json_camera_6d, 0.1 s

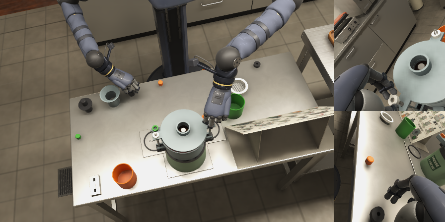R -172 -106 1355, 10 47 88, 94 25 -24, 44, tips 15 17 124, 24 76 125, 6 76 125, -10 40 66, -21 39 59. L 149 26 991, 10 49 87, 34 -84 43, 13, tips 15 -32 124, 24 -60 125, 6 -60 125, -10 -43 56, -22 -42 51. Base. Camera 1178, -9 -47 -88
{"right": {"position": [-0.172, -0.106, 1.355], "rotation": [0.337, -0.843, 0.419, 0.937, 0.254, -0.241], "gripper": 0.044, "thumb": [0.015, 0.017, 0.124], "index": [0.024, 0.076, 0.125], "middle": [0.006, 0.076, 0.125], "ring": [-0.010, 0.040, 0.066], "little": [-0.021, 0.039, 0.059]}, "left": {"position": [0.149, 0.026, 0.991], "rotation": [-0.937, -0.250, 0.243, 0.335, -0.837, 0.433], "gripper": 0.013, "thumb": [0.015, -0.032, 0.124], "index": [0.024, -0.060, 0.125], "middle": [0.006, -0.060, 0.125], "ring": [-0.010, -0.043, 0.056], "little": [-0.022, -0.042, 0.051]}, "base": [0.000, 0.000, 0.000]}

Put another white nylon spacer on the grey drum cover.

{"right": {"position": [-0.172, -0.106, 1.355], "rotation": [0.337, -0.843, 0.419, 0.937, 0.255, -0.240], "gripper": 0.044, "thumb": [0.014, 0.017, 0.124], "index": [0.024, 0.076, 0.125], "middle": [0.006, 0.076, 0.125], "ring": [-0.010, 0.040, 0.066], "little": [-0.021, 0.040, 0.059]}, "left": {"position": [0.150, 0.028, 0.995], "rotation": [-0.937, -0.251, 0.244, 0.337, -0.836, 0.432], "gripper": 0.000, "thumb": [0.016, -0.043, 0.121], "index": [0.023, -0.055, 0.123], "middle": [0.006, -0.054, 0.123], "ring": [-0.010, -0.043, 0.056], "little": [-0.021, -0.042, 0.051]}, "base": [0.000, 0.000, 0.000]}
